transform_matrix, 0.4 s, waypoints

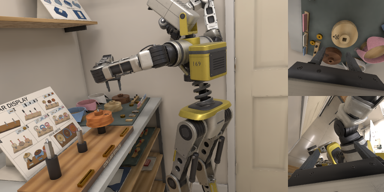R 176 -161 393, -72 -24 -64, -69 19 70, 110. L 543 184 147, 19 -19 -96, 66 75 -2, 64. Base. Camera -732 933 467, 76 -59 -26, -63 -77 -11
right matrix: 0.049 -0.688 -0.724 0.176 -0.951 0.190 -0.244 -0.161 0.306 0.700 -0.645 0.393; gripper: 0.110
left matrix: -0.731 0.656 0.191 0.543 0.628 0.755 -0.191 0.184 -0.269 -0.019 -0.963 0.147; gripper: 0.064
base: 0.000 0.000 0.000

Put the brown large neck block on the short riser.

right matrix: 0.048 -0.687 -0.725 0.176 -0.951 0.190 -0.243 -0.161 0.305 0.701 -0.645 0.393
left matrix: -0.654 0.710 0.260 0.658 0.658 0.704 -0.267 0.079 -0.373 -0.004 -0.928 0.116
